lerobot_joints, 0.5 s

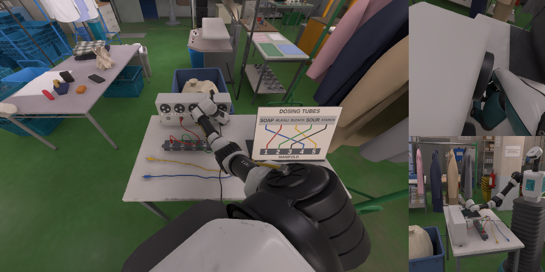R joints 35 17 56 -21 -91 127, 518 -503 884, 36 -13 -92, -63 -77 -13, 1, tips 16 37 105, 18 59 108, 6 45 62, -11 44 55, -22 42 51. Torso joints 408. Base. Head -35 50. Camera 54 -49 1506, 52 -37 -77, -58 -81 0
{"j1.pos": 35.0, "j2.pos": 17.1, "j3.pos": 56.2, "j4.pos": -21.2, "j5.pos": -91.4, "j6.pos": 127.0, "grip.pos": 1, "thumb_x.pos": 16.3, "thumb_y.pos": 36.7, "thumb_z.pos": 105.1, "index_x.pos": 18.2, "index_y.pos": 59.2, "index_z.pos": 107.9, "middle_x.pos": 6.2, "middle_y.pos": 45.4, "middle_z.pos": 62.1, "ring_x.pos": -10.6, "ring_y.pos": 43.6, "ring_z.pos": 55.2, "little_x.pos": -22.3, "little_y.pos": 41.7, "little_z.pos": 50.7, "t1.pos": 408.4, "forward.pos": 0.0, "left.pos": 0.0, "turn_left.pos": 0.0, "pan.pos": -35.4, "tilt.pos": 50.0}

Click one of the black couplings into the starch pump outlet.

{"j1.pos": 36.1, "j2.pos": 17.7, "j3.pos": 54.6, "j4.pos": -20.8, "j5.pos": -90.0, "j6.pos": 126.5, "grip.pos": 0, "thumb_x.pos": 20.3, "thumb_y.pos": 56.6, "thumb_z.pos": 92.3, "index_x.pos": 23.0, "index_y.pos": 36.6, "index_z.pos": 93.2, "middle_x.pos": 6.3, "middle_y.pos": 45.3, "middle_z.pos": 62.2, "ring_x.pos": -10.8, "ring_y.pos": 43.7, "ring_z.pos": 54.9, "little_x.pos": -22.3, "little_y.pos": 41.5, "little_z.pos": 51.2, "t1.pos": 408.4, "forward.pos": 0.1, "left.pos": 0.1, "turn_left.pos": 0.0, "pan.pos": -35.5, "tilt.pos": 50.0}
